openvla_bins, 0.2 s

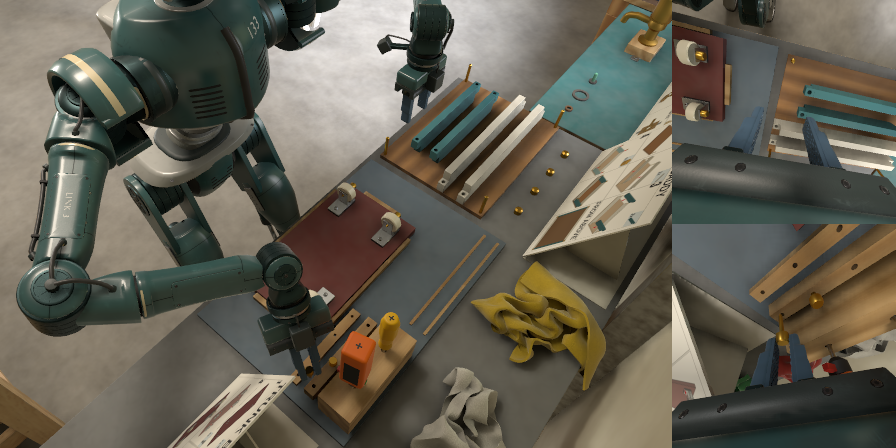R -46 247 893, 20 88 44, 92 -33 23, 15. L 169 -247 1133, -2 59 81, 65 -60 46, 50. Base. Camera 963, 2 -59 -81

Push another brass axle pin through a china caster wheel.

112 111 137 163 144 141 21 128 128 128 128 128 128 116 128 128 128
